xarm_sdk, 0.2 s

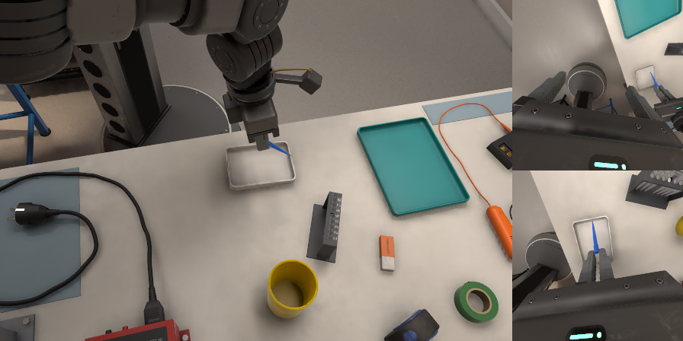R 481 -303 105, 15 6 -99, 60 -80 5, 8. L 538 -32 279, 0 0 -100, 0 -100 0, 110. Camera 615 -672 661, -18 48 -86, 90 42 5
right.set_servo_cartesian([481.0, -303.1, 105.5, 177.3, -8.8, 37.6])
right.set_gripper_position(62)
left.set_servo_cartesian([537.8, -31.6, 278.8, -179.9, 0.0, 0.0])
left.set_gripper_position(850)

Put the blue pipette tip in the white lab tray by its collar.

right.set_servo_cartesian([475.2, -300.0, 92.2, 179.9, -10.2, 33.6])
right.set_gripper_position(57)
left.set_servo_cartesian([537.9, -31.0, 278.7, -180.0, 0.0, 0.0])
